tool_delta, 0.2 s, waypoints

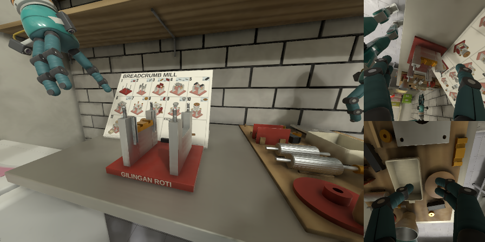R 521 71 325, -2 100 -3, 96 1 -29, 44, tips 0 -31 145, 12 30 147, -12 30 147. L -209 -10 281, 43 90 2, -6 1 100, 126, tips 0 75 146, 12 -74 147, -12 -74 147. Base. Head -20 14. Camera 186, 0 24 97, 100 0 0

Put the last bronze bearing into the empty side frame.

R527554507499501501500t500500500i500500500m500500500 L500500500500500500499i500499500m500501500 B500500500
